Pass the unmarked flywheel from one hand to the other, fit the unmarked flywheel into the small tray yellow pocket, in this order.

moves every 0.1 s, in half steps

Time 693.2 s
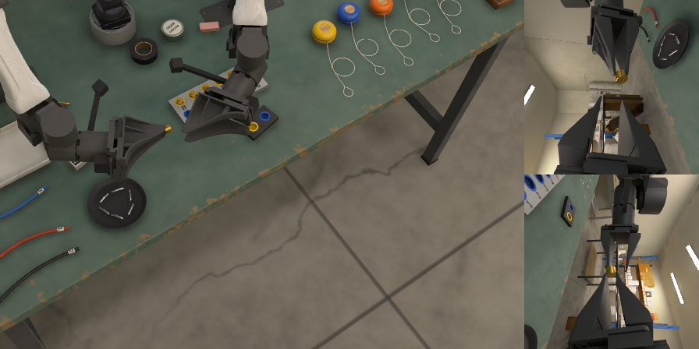C561 R474780431600504501504401512015 L483779427457508410512599503032

R464490482526510485500 L455502552494510525500
R474492486519508488500 L462506523495506518500
R484494492511506493500 L475506506
L489506502498502506500
L496506502501500503500
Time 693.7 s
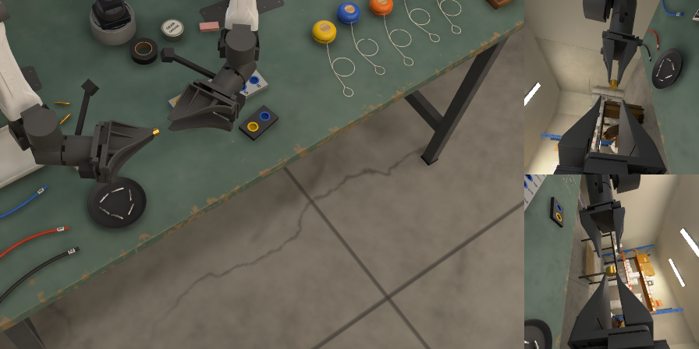C561 R470778429600498496498400501015 L477779431454500411500600499032

hold
hold
L486502489500498500500
L472500477499496502500
L470498476
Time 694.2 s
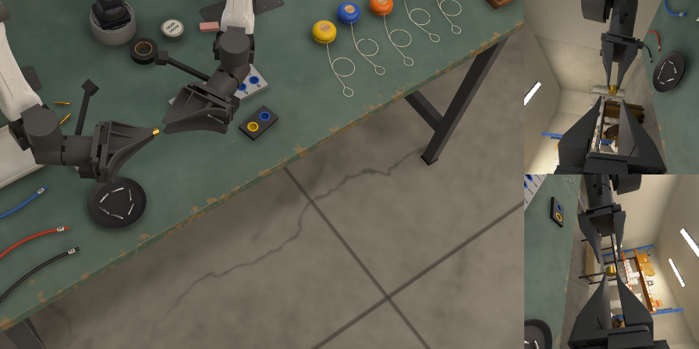C561 R470778429600498497498400501015 L473780429455499411500600499032

L478500482499498502500
L490498489499498502500
L494500494
hold
hold
L498500496
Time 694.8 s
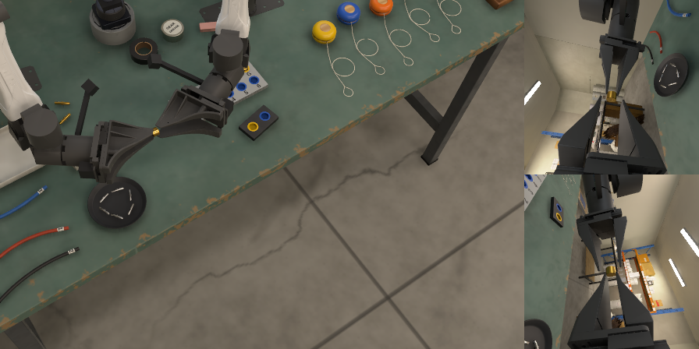C561 R470778429600498497498400501015 L472780428455499410500600499032

L496502495
hold
hold
L498498499500500500500
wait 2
L501492503
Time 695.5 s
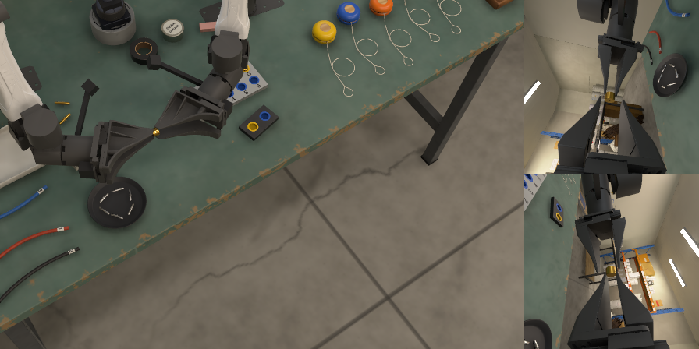C561 R470778429600498497498400501015 L471780427455499410500600499032

L500486507
L499486509
hold
hold
hold
L497508501
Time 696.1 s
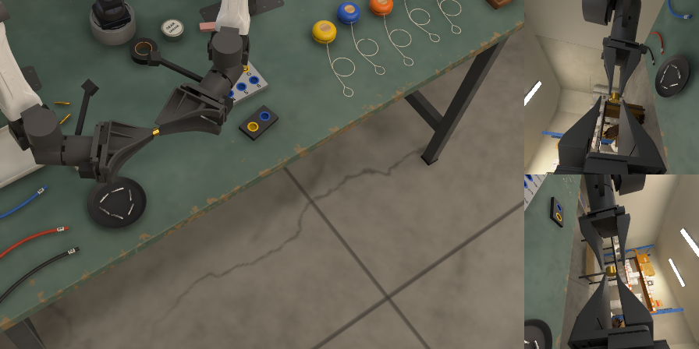C561 R470778429600498497498400501015 L471778428455499411500600499032

L498516499
L498516499
hold
hold
hold
L499506502502500501478
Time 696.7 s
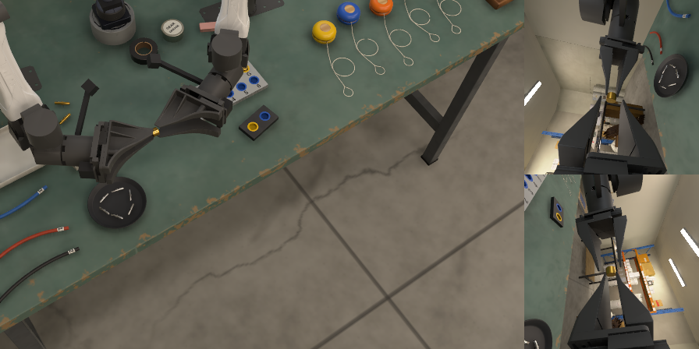C561 R470778429600498497498400501015 L471780428455498411499600499032

hold
hold
R498500499
hold
L499506502503498499495
L499506502503498499504
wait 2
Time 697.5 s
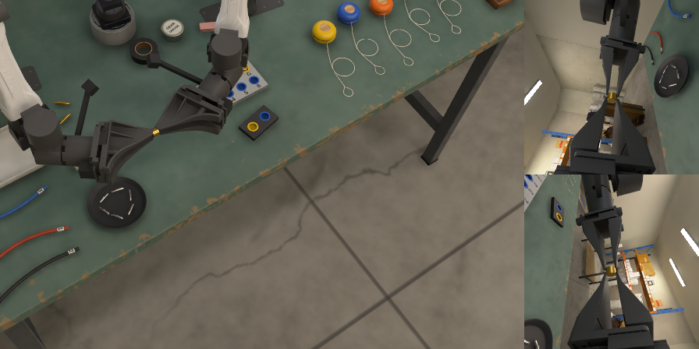C561 R470778429600498497498400501015 L471779428456498410499600498015

R498500499501500498525
hold
hold
hold
R488500493500500500500 L510508504502500497500
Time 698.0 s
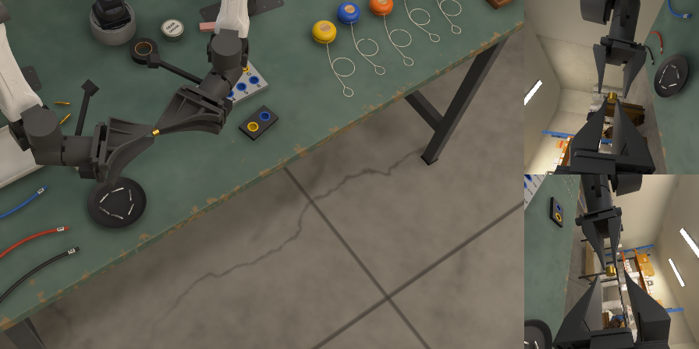C561 R470778429600498497498400501040 L471780428456498410499600499015

R471498479497500501500 L528508508503498492500
R476498452494506506500 L537510502503496483500
R502500418489514514500 L540516485505492473500
R531500402484518521500 L536524473509490468500
R546500401481516526500 L534528469511492464500
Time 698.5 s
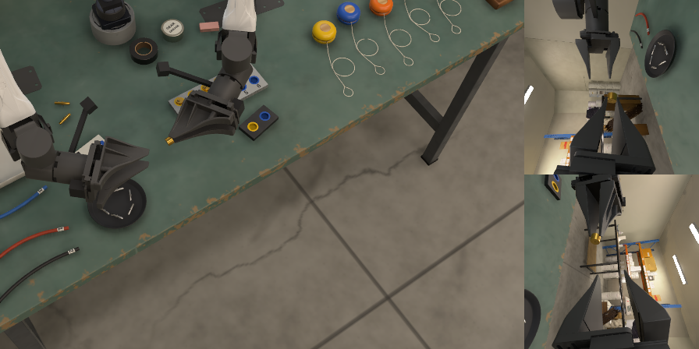C561 R470779413599507488508401508040 L479786426461512409518598505015

R548506409481516530500 L535524468514494464500
R538508417481516533500 L537516467514496464500
R528506430482514536500 L538510470514496464500
R520504439482510536500 L540506473515498462500
R510502450482506536500 L541502481515500462500
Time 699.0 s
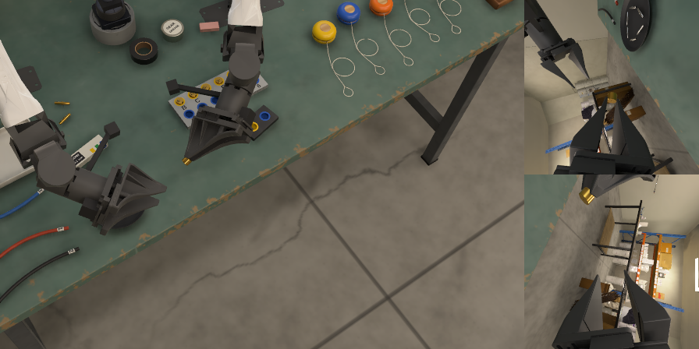C561 R477779396592531475536409520040 L488791419470535411546587519015

R502504459482504536500 L544500487516502463500
R494506468483502539500 L544502497515504465500
R488506474485500538500 L546502506517506466500
R481506481485498538500 L545500514519508467500
R477506488485496538500 L544498521519510467500
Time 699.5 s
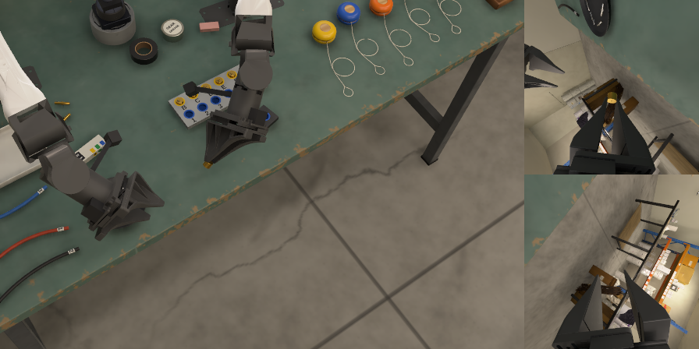C561 R474781389579553469561427531040 L498794421479556420569566529015

R472506496487494539500 L543498529519510467500
R468506499487492539500 L542500538520512468500
R463506503489490540500 L541500547520514468500
R459506509490488539500 L541498552521516471500
R455504514490486539500 L539498558522518473500
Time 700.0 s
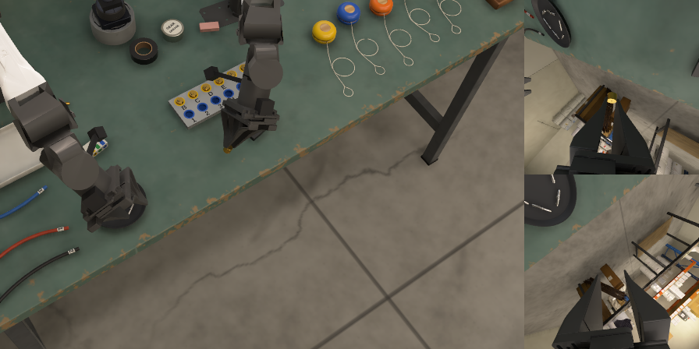C561 R466782390561572468578453542040 L507796432487575435587541529015

R452504517493486538500 L539498562522518473500
R451502518493484538500 L538498567523520474500
R451502518494482536500 L537496568522520476500
R448504519495480537500 L535502572524522477500
R443506519496480536500 L534510578526522478500
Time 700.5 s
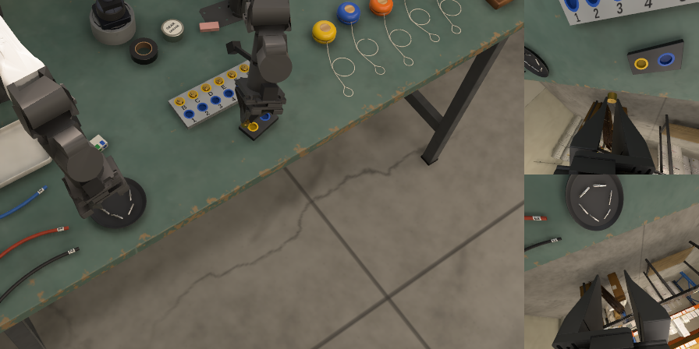C561 R453782394541586471581480555040 L515798449493588453597517519015

R444502517495480535500 L527522574526522478500
R446498518494482532500 L520538562524522480500
R454492516496484526500 L514548542520518480500
R464490513496486521500 L508552521513512480500
R476490508496490514500 L502542508507508485500
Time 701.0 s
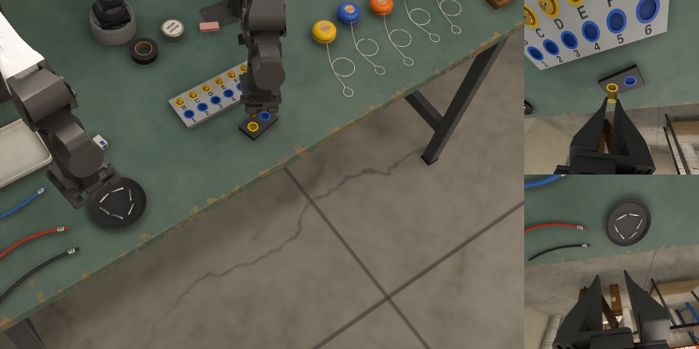C561 R442783398524593473575499566040 L519808459503595468600499507015

L501526503
hold
L500504500501500498500
hold
hold
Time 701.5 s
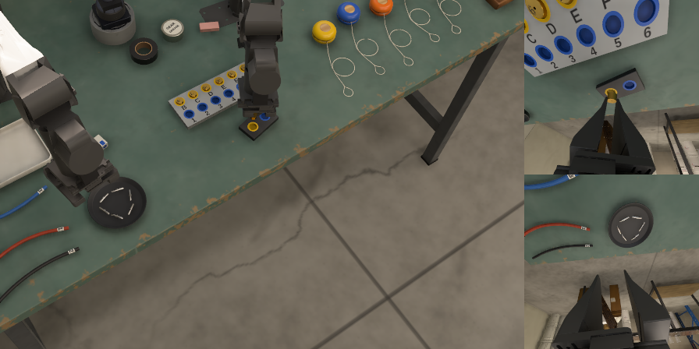C561 R442783398523594473575501566040 L519809459504595469600497506015

L501506487
L502512475
L498512473500500500500
L498508480499500502500
L499504487
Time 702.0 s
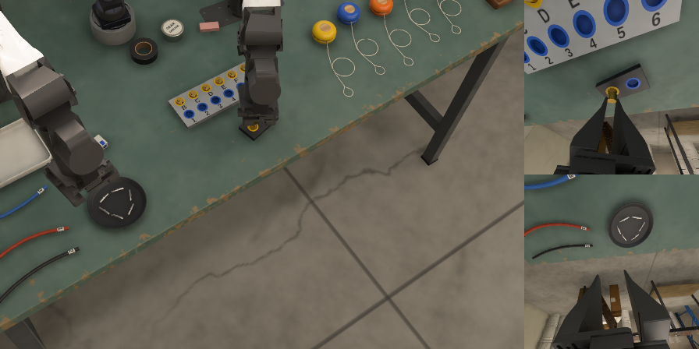C561 R442783398523594473575501566040 L519812456504595470600498506015

L498502489
L501500491
hold
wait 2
L497502501
L497504505
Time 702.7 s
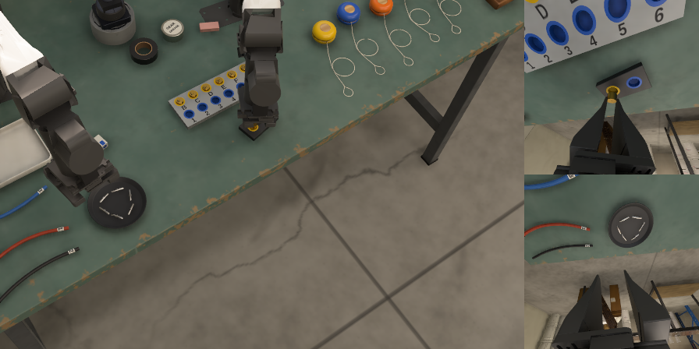C561 R442783398523594473575501566040 L519812455504595470600498506015

L498508506
L500510504502500501500
L498510499
L498512496
L499508494493502500500
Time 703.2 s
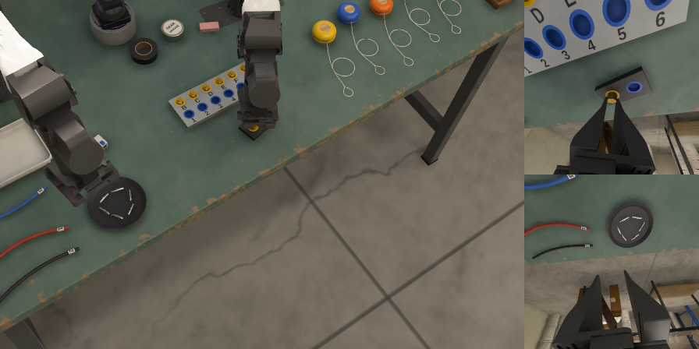C561 R442783398523594473575501566040 L519814456504595470600498506015

L500504496484500499500
L498502499478500498500
L498502499475500498500
L502504501472500499500
L499502502472500499500
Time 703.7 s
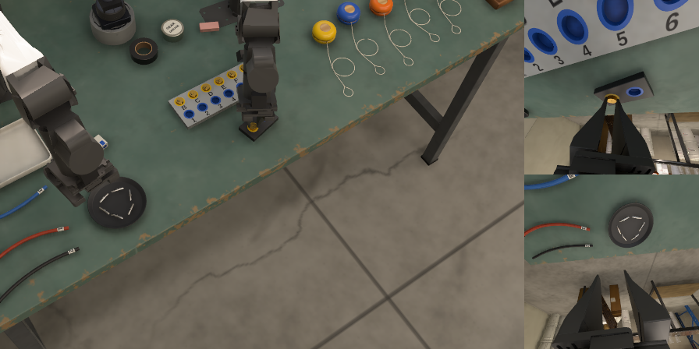C561 R442783398523594473575501566040 L519815456505588453600498506015

L499502502482500498500
hold
L502500501497500501500
hold
hold
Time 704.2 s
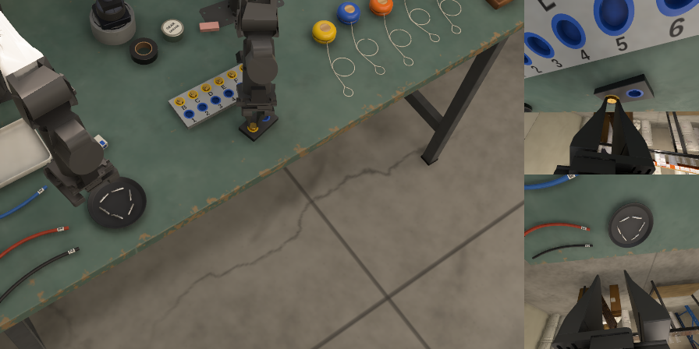C561 R442783398523594473575501566040 L519815456505585448600498507015

L500500500
hold
hold
hold
L500500500500500500517
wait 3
L500498500
L500484500
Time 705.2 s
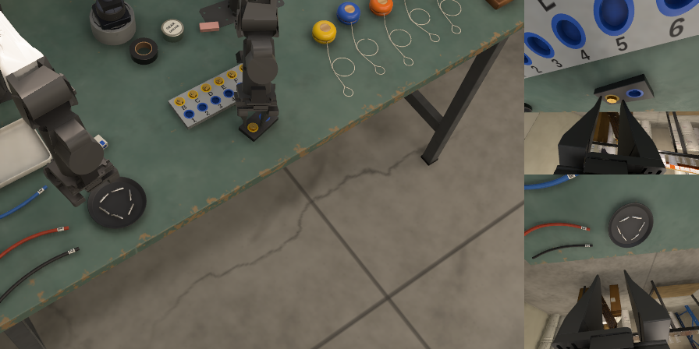C561 R442783398523594473575501566040 L519815456505585448600498506032

L499466502
L497444501506500502500
L498430499513500501500
L498430499514500500500
L498440499513500501500
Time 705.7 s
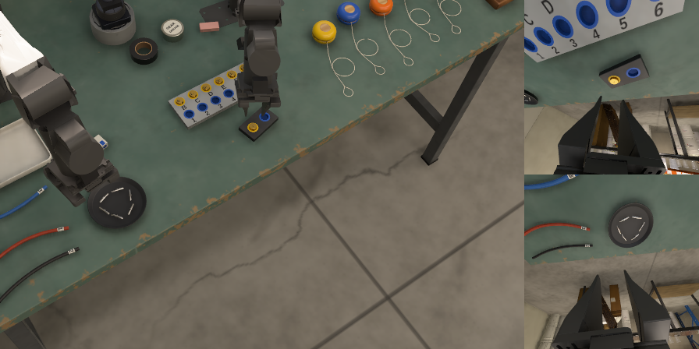C561 R442783398523594473575501566040 L519803456505588453600497506032

L498464503511500502500
hold
L497496501
L498498499
hold
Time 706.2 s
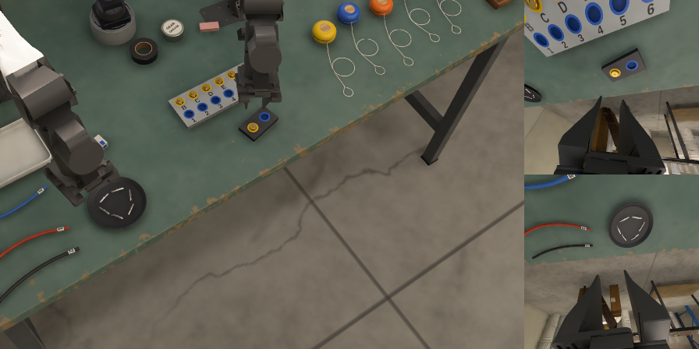C561 R442783398523594473575501566040 L518799456505591458600498506032

hold
hold
hold
hold
hold
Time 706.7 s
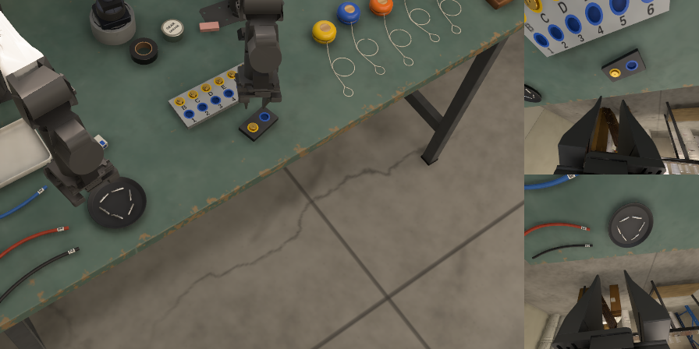C561 R442783398523594473575501566040 L519799456505591458600498506032

done
